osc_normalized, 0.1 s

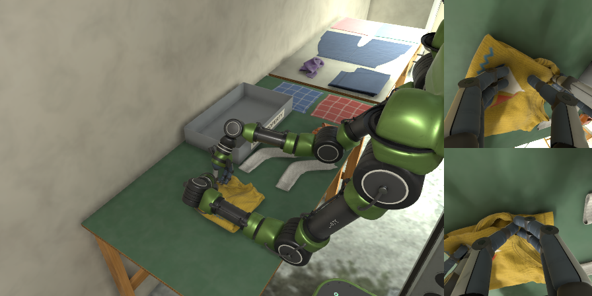R 665 16 33, 0 0 -100, -23 -97 0, 0, tips 0 -7 145, 12 1 146, -12 4 147. L 642 121 37, 14 -34 -93, 35 -86 37, 30, tips 0 24 146, 12 -23 146, -12 -23 147. Base. Camera 38 804 1004, 49 -61 -62, -80 -59 -4

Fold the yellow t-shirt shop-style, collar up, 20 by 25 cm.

[-0.005, -0.015, 0.019, 0.031, 0.001, 0.000, 1.00, 0.000, 0.000, 0.000, 0.000, 0.000, 0.000, 0.000, 0.000, 0.000, 0.000, 0.000, 0.000, 0.000, 0.000, 0.000, 0.49, 0.000, 0.000, 0.000, 0.000, 0.000, 0.000, 0.000, 0.000, 0.000, 0.000, 0.000, 0.000]
